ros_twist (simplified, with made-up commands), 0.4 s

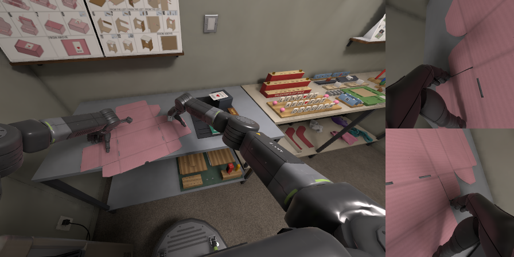R 682 -47 818, 8 -21 -97, 74 66 -9, 96, tips 15 -12 123, 21 106 124, 4 107 125, -13 107 122, -28 104 102. L 581 360 819, -33 30 -89, -78 -63 8, 92, tips 15 6 124, 21 -103 125, 4 -99 125, -12 -100 122, -28 -100 105. Base. Head -12 44. Camera 95 -15 1381, 67 -15 -73, -21 -98 1

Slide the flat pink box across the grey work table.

right_twist: {linear: {x: -0.141, y: -0.022, z: 0.001}, angular: {x: 0.00, y: 0.00, z: -0.25}}
right_gripper: {position: 0.096}
right_thumb: {thumb_x: 0.000, thumb_y: 0.000, thumb_z: 0.000}
right_index: {index_x: 0.000, index_y: 0.000, index_z: 0.000}
right_middle: {middle_x: 0.000, middle_y: 0.000, middle_z: 0.000}
right_ring: {ring_x: 0.000, ring_y: 0.000, ring_z: 0.000}
right_little: {little_x: 0.000, little_y: 0.000, little_z: 0.000}
left_twist: {linear: {x: -0.039, y: -0.003, z: 0.000}, angular: {x: -0.01, y: 0.00, z: -0.24}}
left_gripper: {position: 0.089}
left_thumb: {thumb_x: 0.000, thumb_y: 0.000, thumb_z: 0.000}
left_index: {index_x: 0.004, index_y: 0.004, index_z: 0.002}
left_middle: {middle_x: 0.000, middle_y: 0.000, middle_z: 0.000}
left_ring: {ring_x: 0.000, ring_y: 0.000, ring_z: 0.000}
left_little: {little_x: 0.000, little_y: 0.000, little_z: 0.000}
cmd_vel: {linear: {x: 0.000, y: 0.000}, angular: {z: 0.000}}
head: {pan: 0.00, tilt: 0.00}
